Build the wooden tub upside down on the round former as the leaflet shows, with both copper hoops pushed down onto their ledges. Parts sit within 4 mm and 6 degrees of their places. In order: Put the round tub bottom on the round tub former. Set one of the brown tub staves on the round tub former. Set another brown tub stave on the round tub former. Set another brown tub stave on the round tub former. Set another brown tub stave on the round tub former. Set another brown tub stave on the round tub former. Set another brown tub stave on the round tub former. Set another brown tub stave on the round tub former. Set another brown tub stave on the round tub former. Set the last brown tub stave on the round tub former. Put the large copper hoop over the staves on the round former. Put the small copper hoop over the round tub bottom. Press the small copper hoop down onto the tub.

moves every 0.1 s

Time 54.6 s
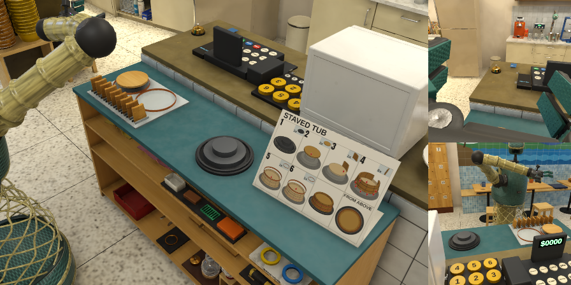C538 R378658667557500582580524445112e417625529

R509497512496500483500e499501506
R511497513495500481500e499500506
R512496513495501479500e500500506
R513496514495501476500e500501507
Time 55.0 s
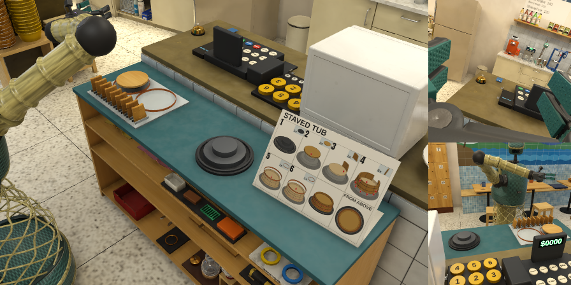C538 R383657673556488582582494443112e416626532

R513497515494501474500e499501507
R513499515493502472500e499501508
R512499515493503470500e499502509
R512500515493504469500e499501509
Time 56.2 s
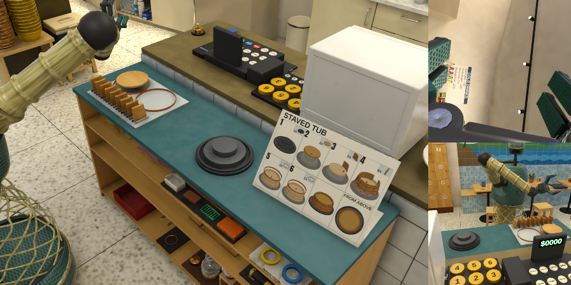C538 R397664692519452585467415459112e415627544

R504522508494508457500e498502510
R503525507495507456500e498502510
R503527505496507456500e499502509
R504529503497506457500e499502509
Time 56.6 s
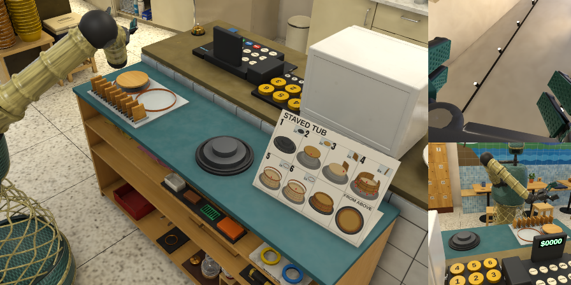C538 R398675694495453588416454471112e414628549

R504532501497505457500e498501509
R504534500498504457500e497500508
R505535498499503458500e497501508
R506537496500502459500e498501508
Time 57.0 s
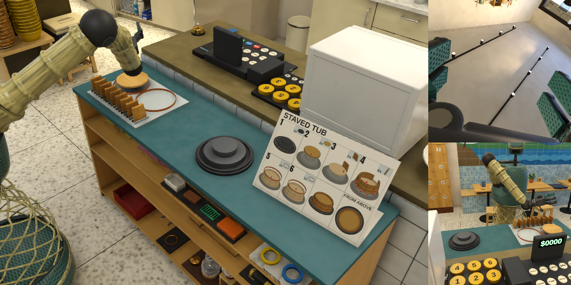C538 R400691694472466590404515476112e413628553

R507538494500501460500e498500508
R509538492501499461500e497499507
R510537490501498463500e497500507
R511537489501497465500e498500506
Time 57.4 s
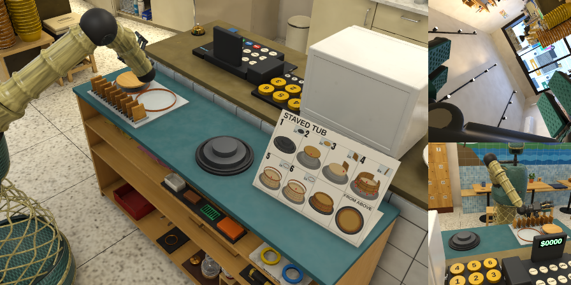C538 R404708690456485589429567476112e412629556

R511535488501496467500e498500507
R512533487501495469500e497500507
R513530487502494471500e497500506
R513528487502494474500e498501506
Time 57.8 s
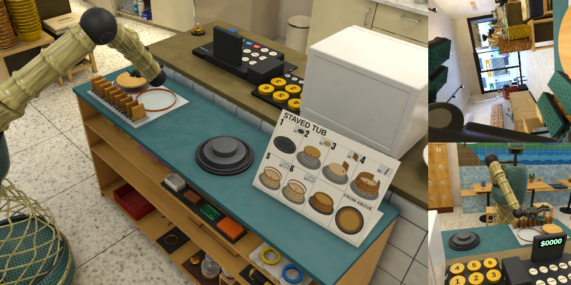C538 R410723684447506584470592475112e411629559

R512525487501494477500e498500505
R511523487501494479500e497499504
R511519488501494481500e498500504
R510517490500495484500
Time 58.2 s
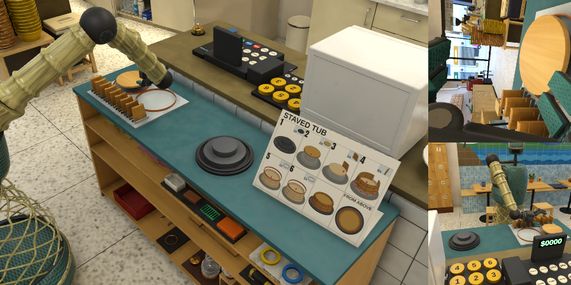C538 R415731679443519580498597475112e411629561

R509514491500495487500
R507511492500496490500
R505507495500497493500
R503505497500498495500
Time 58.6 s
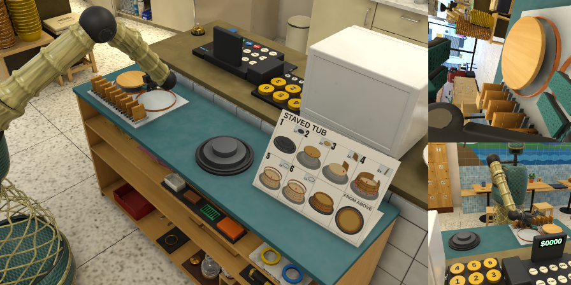C538 R418737675442529577516596476112e410629562

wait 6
R499499500
hold
hold
hold
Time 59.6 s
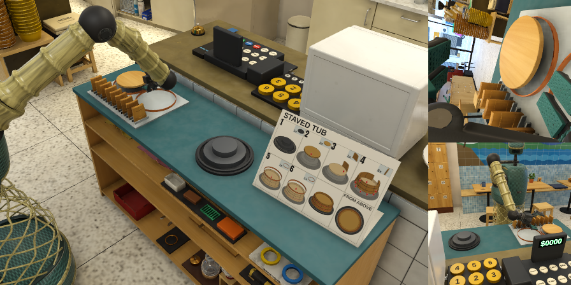C538 R418737675443529576518596476112e410629563

R498507500500500500469
R497514500500500500460
R497516500500500500460
R497516500501500500460
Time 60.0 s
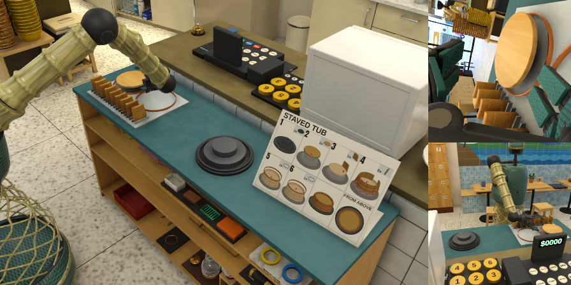C538 R417742675442529576518596476079e411632564

R496516500501500500460
R496518501500500500460
R496520503499500500467e506514506
R495519506
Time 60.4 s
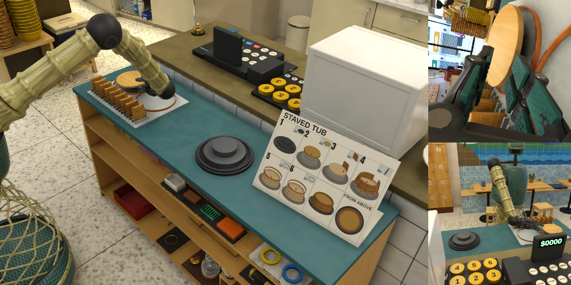C538 R416750675442529576517596477026e413637566

R493515509
R491509512
R489506513
R490504512501500500475
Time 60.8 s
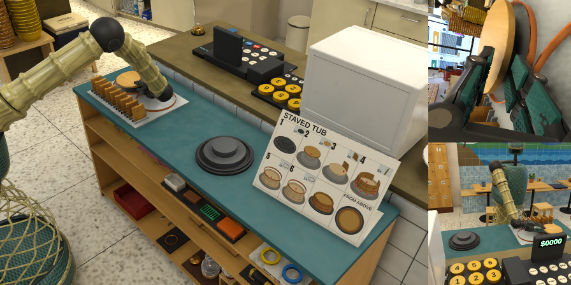C538 R413755679442529576517596476026e413641571

R495502507
R498501502
hold
R500499500500500500500
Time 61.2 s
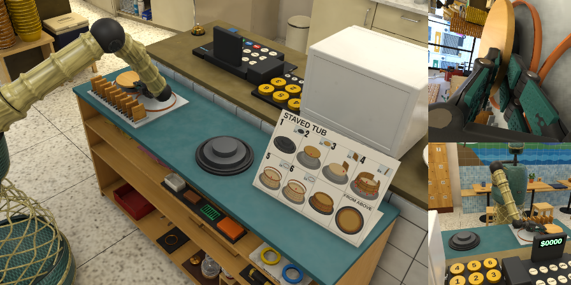C538 R411756682442528577517596478013e414643572

R500492500505500504500
R500483499511500509500
R500476499515500511500
R501469498515500511500e518517477
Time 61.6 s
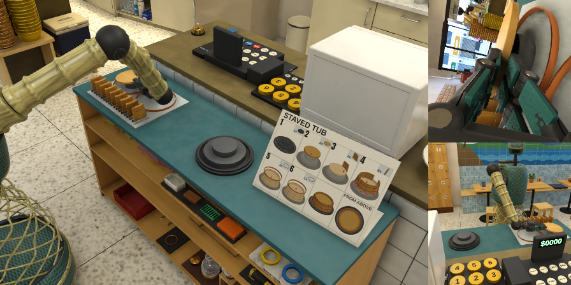C538 R411749682440510579506599492010e419648566

R502460495510501507500e509497475
R507454488504504502500e500476471
R516462473501512500500e502470452
R526479458500522501500
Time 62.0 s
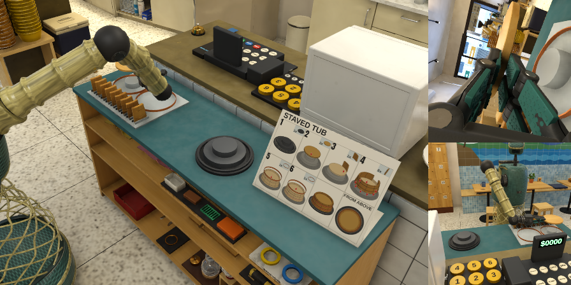C538 R415732676448501585501600500010e421640551

R533492449501528501500
R534498447501529500500
R532500448501529500500
R532500449500529500500
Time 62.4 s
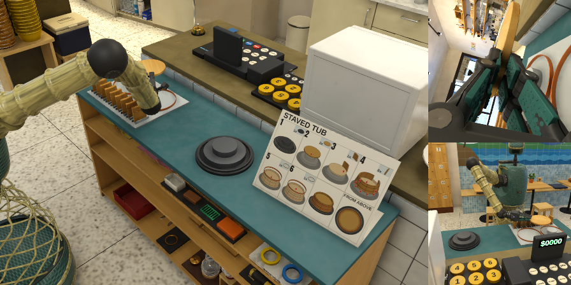C538 R430730653490500599500600500010e425638518

R533499449500530500500
R533499450501530500500
R533499451501531500500
R534499451501531500500
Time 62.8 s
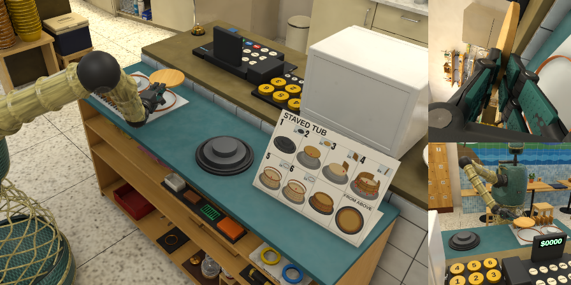C538 R444730630535500594499600500010e423637499

R535499452501531500500
R536499452501531499500e497495496
R537499453500532499500e499498498
R537499452500532500500e500501500
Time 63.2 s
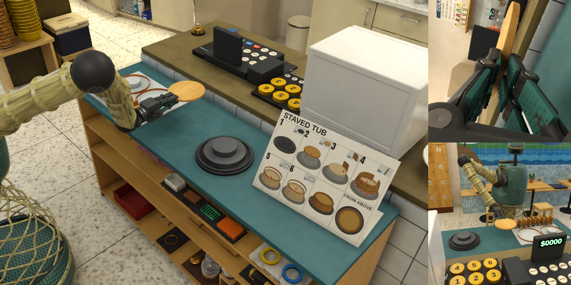C538 R459731608573501568499600500010e421635495

R537498453501532499500e502504502
R537497453501532499500e503505503
R538498454500532499500e505508504
R538498454500531499500e506510504
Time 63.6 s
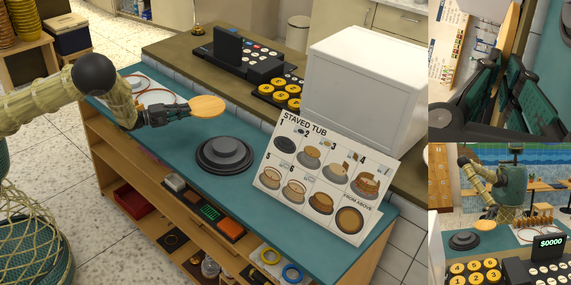C538 R475731587596501527499600500010e422637494

R538500455501531499500e508513505
R537505457501529499500e509515508
R529518467500522498500e512521513
R520529478500515498500e514526516
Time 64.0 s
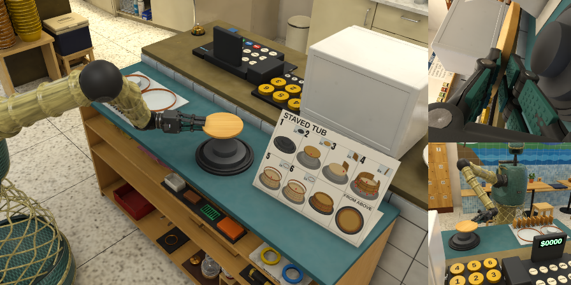C538 R490735568599501487499600500010e426644496

R512531488500508499500e513525516
R505526496e509518514
R500514499e505510509
R499503501e501503503
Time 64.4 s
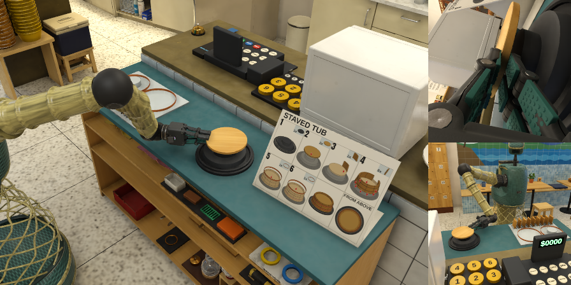C538 R493747565598501479499600500010e430652502

Re500501501
hold
R500499500500500499500
hold
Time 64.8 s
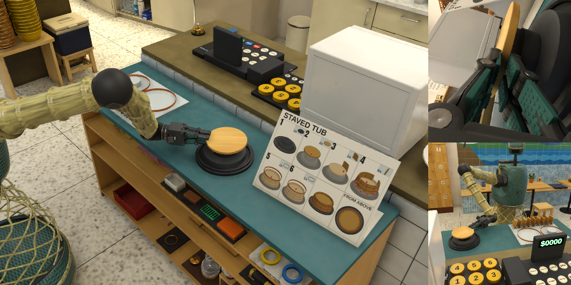C538 R493747565598501480499600500010e430652502

R498502501
R495507501
R494510501
R496509501499500499500
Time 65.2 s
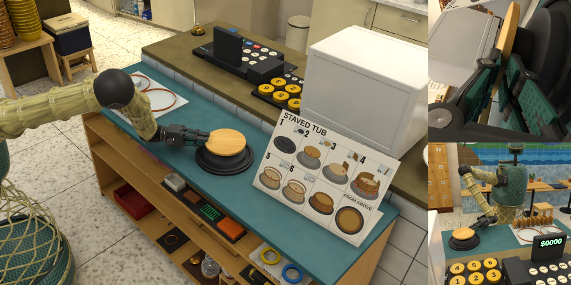C538 R492749565598500480500600501010e431653504

R499506500
hold
R499500500
hold
hold
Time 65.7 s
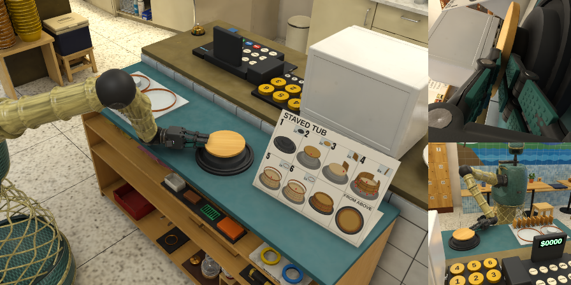C538 R492751565598499480501600500010e431654506

R499500500500500501514
hold
hold
hold
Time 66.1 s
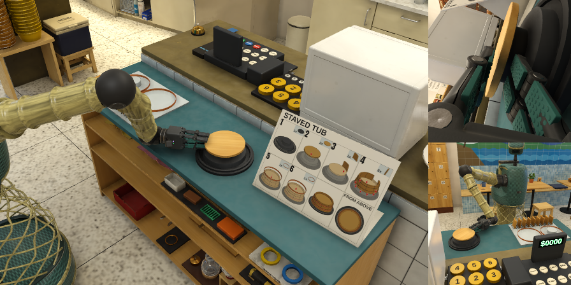C538 R492752565598500480500600500024e431654505

R494499502
R483499504500500499500e501502502
R476493505e500498501
R475482505e496490498
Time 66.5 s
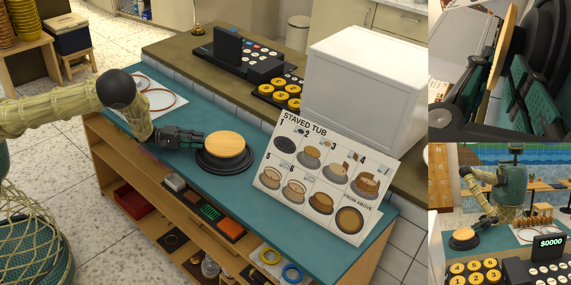C538 R486751566598500480500600499024e431654506

R476469508502500501500e492481489
R476460512505499505500e488477479
R472464520510498511500e488481473
R463479530516498517500e493493475
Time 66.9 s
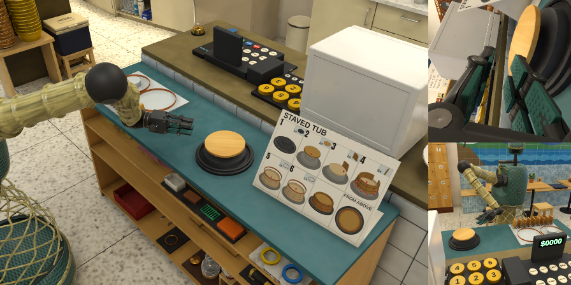C538 R474736572598510482491599508024e427645497

R457490537519499521503e497501482
R455495539520499523500e499503488
R455495540520500524500e500503493
R456495539519502525500e501503498
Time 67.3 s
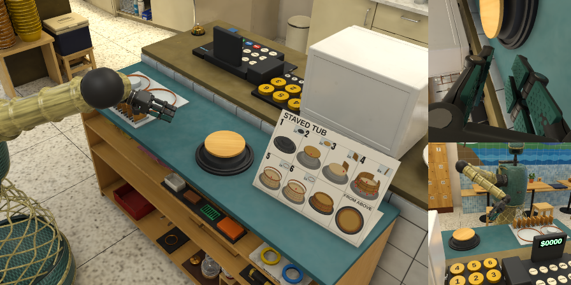C538 R455733589588546491460584536027e426646492

R457496539518503526500e501502502
R458496540518504526500e501500505
R458497540517506526500e503502508
R458498539516507527503
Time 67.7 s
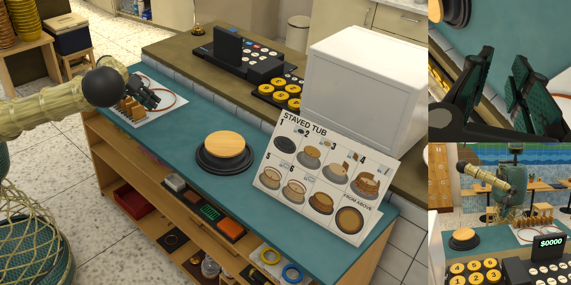C538 R436731606564577501437552558027e427646495

R459500538514507527500
R462502535512507525500
R470508529509506520500
R480516519505504512500
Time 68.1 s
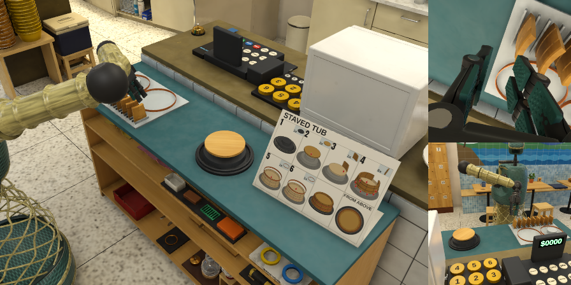C538 R420732620535593511432517571030e428647501

R489515510502502506500
R496508504501500502500
hold
hold
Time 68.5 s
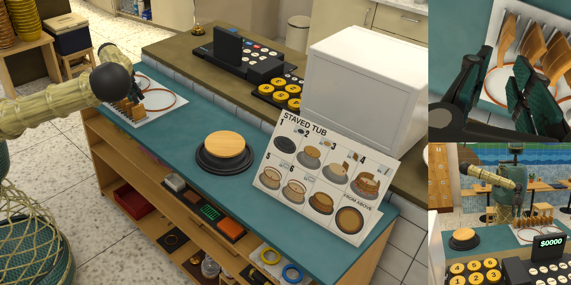C538 R417736623531594512432513572030e429648504

hold
hold
R502506501500500500497
R504513502500500500494e504509503
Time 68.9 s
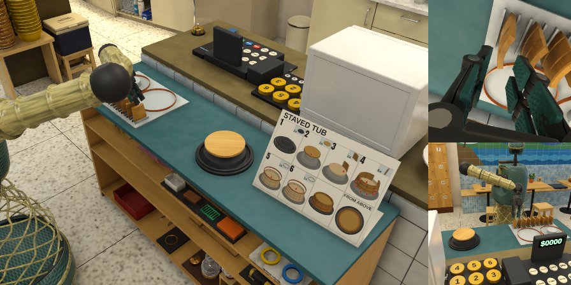C538 R418738623531594512432513572026e429649504

R505516503
R505514503500500500494
R502509502
R501504501501500500482
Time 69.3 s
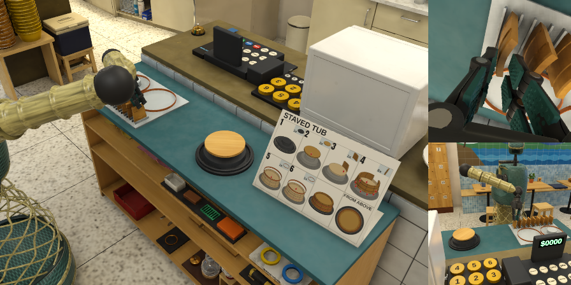C538 R419743624530595512432512572015e431652506

hold
hold
hold
R499498500
R500487500
